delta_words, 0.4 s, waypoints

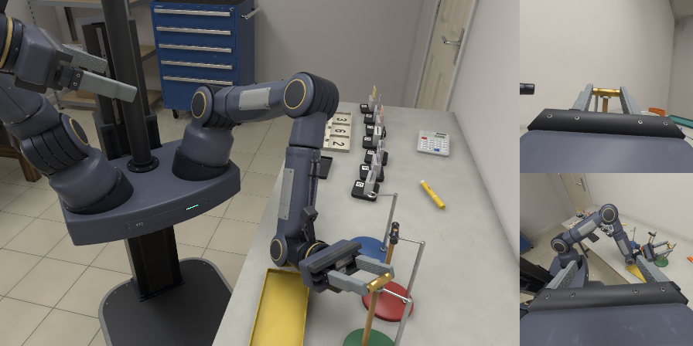R -213 183 543, 68 50 54, 58 7 -81, 110. L 177 466 426, 50 -43 -75, -83 0 -56, 49. Camera 643, 0 54 84, 100 0 0

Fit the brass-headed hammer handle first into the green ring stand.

R right 0 L down 1 tipaway 1 open 24
